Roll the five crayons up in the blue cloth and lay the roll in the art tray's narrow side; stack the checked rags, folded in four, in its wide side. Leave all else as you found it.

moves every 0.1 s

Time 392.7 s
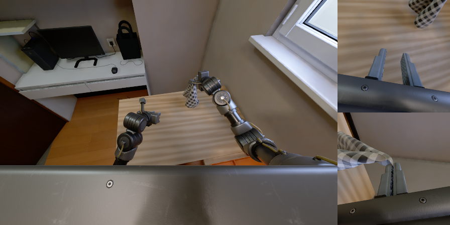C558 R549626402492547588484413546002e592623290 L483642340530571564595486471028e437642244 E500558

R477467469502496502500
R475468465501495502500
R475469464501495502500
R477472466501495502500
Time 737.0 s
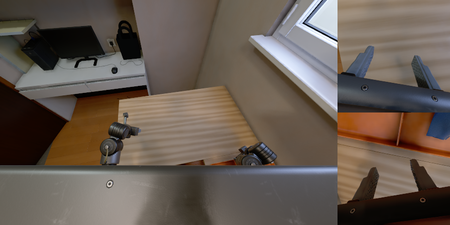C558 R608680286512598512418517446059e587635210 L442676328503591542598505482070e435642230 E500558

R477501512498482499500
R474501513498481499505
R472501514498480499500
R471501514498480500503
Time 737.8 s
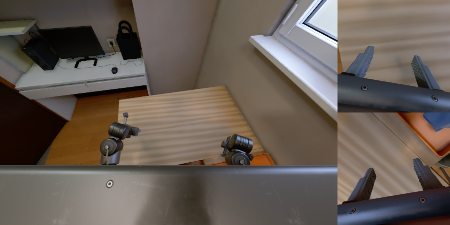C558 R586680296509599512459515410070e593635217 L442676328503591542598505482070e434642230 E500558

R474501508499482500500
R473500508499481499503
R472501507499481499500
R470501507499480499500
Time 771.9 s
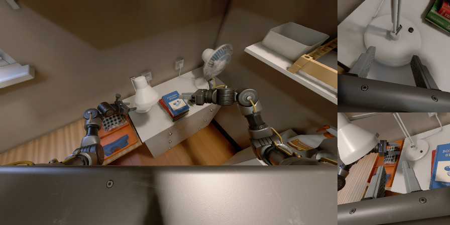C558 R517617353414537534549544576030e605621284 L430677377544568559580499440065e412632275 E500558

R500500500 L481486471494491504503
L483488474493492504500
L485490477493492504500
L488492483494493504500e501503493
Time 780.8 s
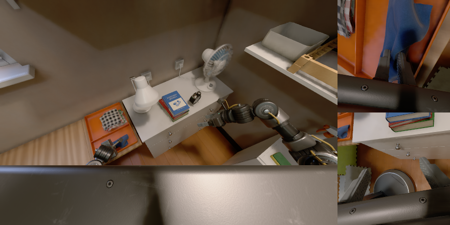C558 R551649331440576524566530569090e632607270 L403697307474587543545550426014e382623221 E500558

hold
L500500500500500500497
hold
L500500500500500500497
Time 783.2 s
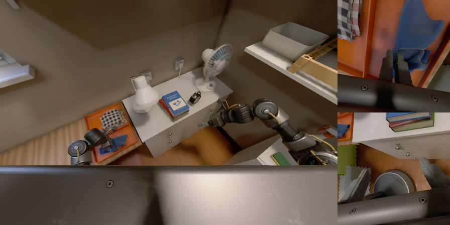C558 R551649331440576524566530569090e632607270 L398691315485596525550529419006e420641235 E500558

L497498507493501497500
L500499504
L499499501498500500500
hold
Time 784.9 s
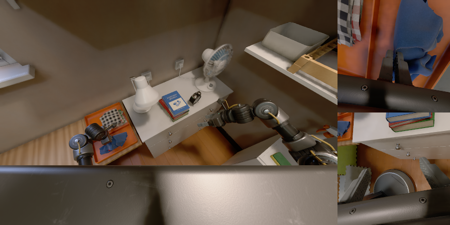C558 R551649331440576524566530569090e633607270 L396694320489598519551522417006e418641242 E500558

L500510500
L500510499502500501500
L500511499
L500509499502501501500
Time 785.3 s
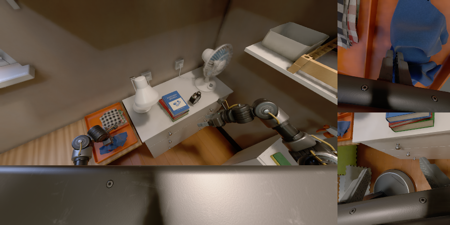C558 R551649331440576524566530569090e632607270 L396699320487597521551524417006e408638237 E500558

L501506499
L501503499
hold
hold
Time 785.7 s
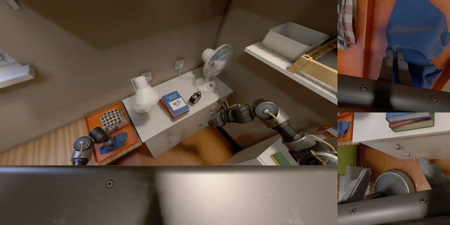C558 R551649331440576524566530569090e632607270 L396700320487597522550526417006e405637235 E500558

hold
hold
L500499501
hold
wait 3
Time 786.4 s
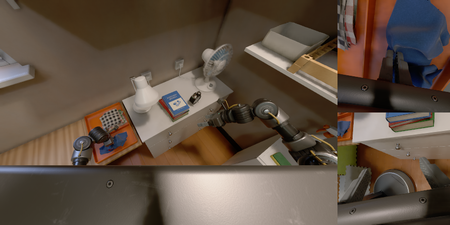C558 R551649331440576524566530569090e632607270 L396700320487597522550526417006e405637235 E500558

L499500502499500499500
L497500504498499499500
L496500507496499498500
L495501510496500498500
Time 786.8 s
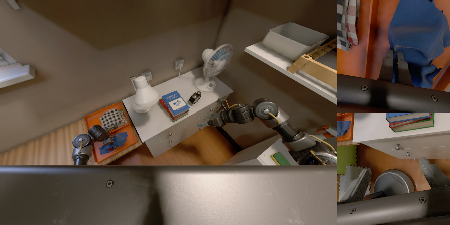C558 R551649331440576524566530569090e632607270 L395700322488597519551523417006e407638240 E500558

L494501511496500497500
L494500510495500497500
L496500508496500498500
L497500506497500499500
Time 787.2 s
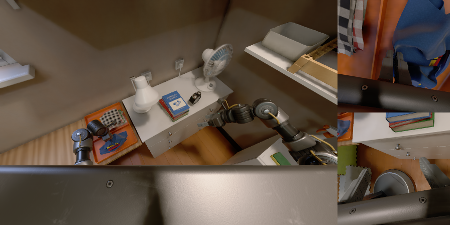C558 R551649331440576524566530569090e632607270 L393701326492599513551515415005e410638249 E500558

L498499503498500499500
hold
hold
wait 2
L500500500500500500510
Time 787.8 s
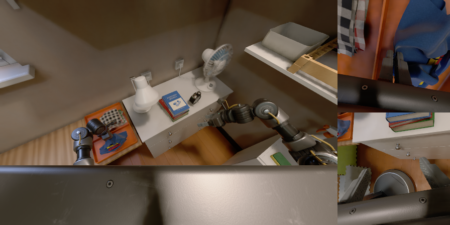C558 R551649331440576524566530569090e632607270 L393700326493599512551514415005e411638252 E500558

L500500500500500500504
L500500500500500500509
hold
L500499500500500500507
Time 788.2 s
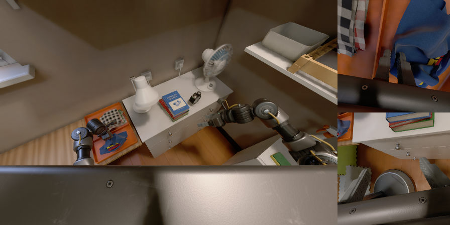C558 R551649331440576524566530569090e632607270 L393700326493599512551514415018e411638252 E500558

L500493499501500500500
L501485499502500501500
L502479498502500502500
L503477495502500502506e537506506
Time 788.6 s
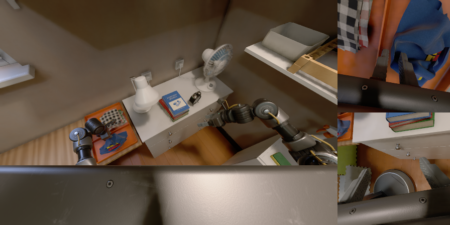C558 R551649331440576524566530569090e633607270 L393696326492599513551516416020e417639253 E500558

L505482489503500502500e540506498
L509487483503500502504e536506487
L511490476503500502500e531505476
L512492472503500502504e528503469
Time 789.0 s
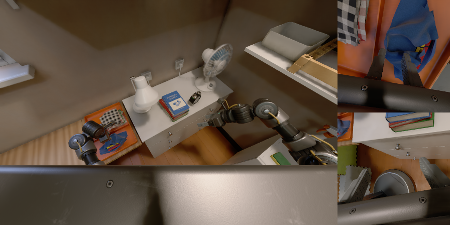C558 R551649331440576523566530569090e632607270 L396689321490598517551520416030e432642249 E500558

L510494476504500502500e518502469
L508496482503500502500e508502475
L505498490e503501485
Le501500494
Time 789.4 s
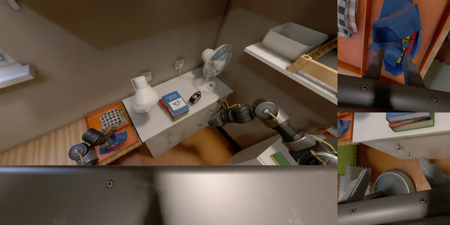C558 R551649331440576524566530569090e632607270 L400687312487597522550526417034e437642239 E500558

L500500501500500500500
hold
hold
L498502500504500503500e463498472
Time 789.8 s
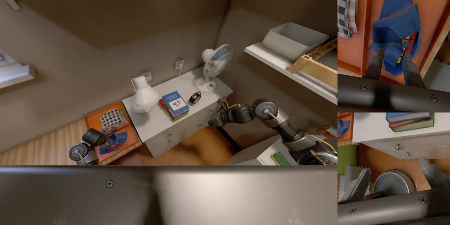C558 R551650331440576524566530569090e632607270 L400687312487597522550526417034e437642238 E500558

L500504500507500505500
L505508495508500504503
L509511494509501503500
L510513493508501503500
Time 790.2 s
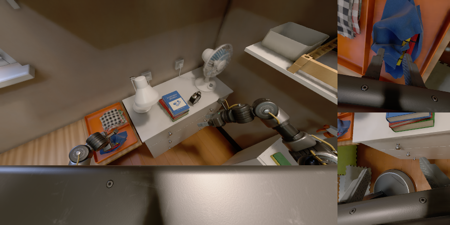C558 R551649331440576524566530569090e633607271 L402689312481593532548537421037e401634221 E500558

L508514492508501504500
L504515495507500504500
L498516499506500503500
L496515503504500502500
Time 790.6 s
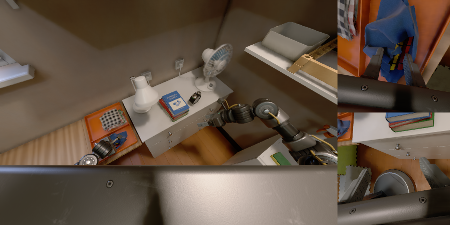C558 R551649331440576523566530569090e632607270 L403695310476588540546547424037e379622224 E500558

L496512505503500502500
L497507504
L499503502
L500500501501500500500
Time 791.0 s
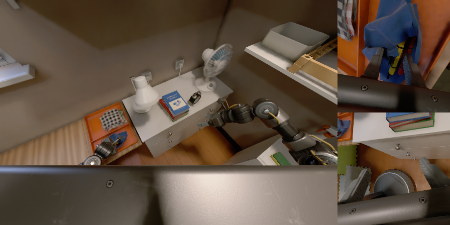C558 R551649331440576524566530569090e633607270 L402699311474587542545549426037e379622226 E500558

L501499500501500500496
hold
L500500500
L500500500500500500496
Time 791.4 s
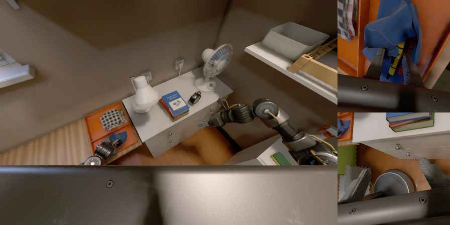C558 R551649331440576524566530569090e633607270 L402699311474587543545550426033e379622227 E500558

hold
L500500500
L500500500500500500496
hold
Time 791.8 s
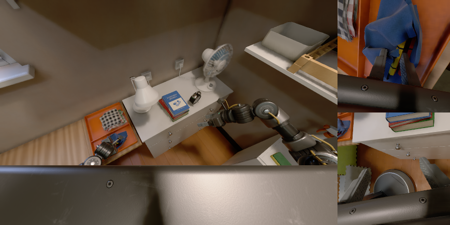C558 R551649331440576524566530569090e632607270 L402699311474587543545550426025e379622226 E500558

L500500500500500500496
hold
L500500500500500500496
hold
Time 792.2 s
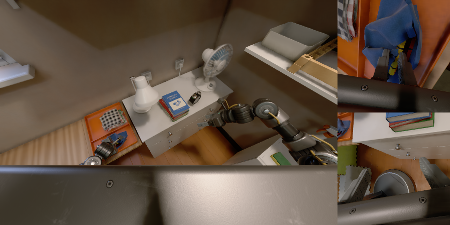C558 R551649331440576524566530569090e632607270 L402699311474587543545550426017e379622226 E500558

L500500500500500500496
hold
L500500500500500500497
hold
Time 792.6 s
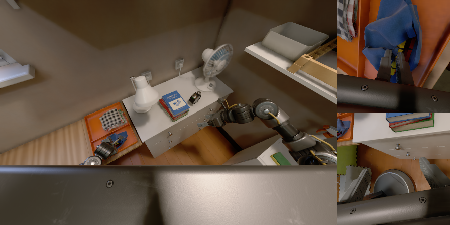C558 R551649331440576524566530569090e632607270 L402699311474587543545550426010e379622227 E500558

L500500500500500500497
hold
L500500500500500500497
hold
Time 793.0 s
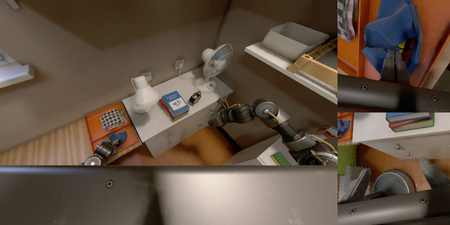C558 R551649331440576524566530569090e632607270 L402699311474587543545550426001e379622227 E500558

hold
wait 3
L499497500499500499500
L498493501498500499500
L496488502497500499500
